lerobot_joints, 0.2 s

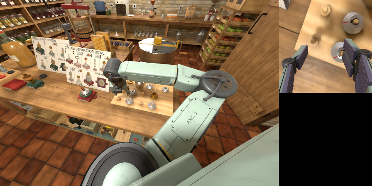R joints 77 103 -80 131 -91 82 72, 650 -76 104, 31 -8 -95, -26 -96 0, 66. Torso joints 589. Base. Head -22 48. Camera 229 -30 557, 62 -25 -74, -38 -93 0
{"j1.pos": 76.8, "j2.pos": 103.5, "j3.pos": -80.2, "j4.pos": 131.0, "j5.pos": -91.4, "j6.pos": 82.0, "j7.pos": 72.0, "grip.pos": 55, "t1.pos": 589.1, "forward.pos": 0.0, "left.pos": 0.0, "turn_left.pos": 0.0, "pan.pos": -22.3, "tilt.pos": 48.0}

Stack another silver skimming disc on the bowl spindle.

{"j1.pos": 82.4, "j2.pos": 101.8, "j3.pos": -81.8, "j4.pos": 133.4, "j5.pos": -93.1, "j6.pos": 81.0, "j7.pos": 69.0, "grip.pos": 55, "t1.pos": 589.1, "forward.pos": 0.0, "left.pos": 0.0, "turn_left.pos": 0.0, "pan.pos": -22.2, "tilt.pos": 48.0}
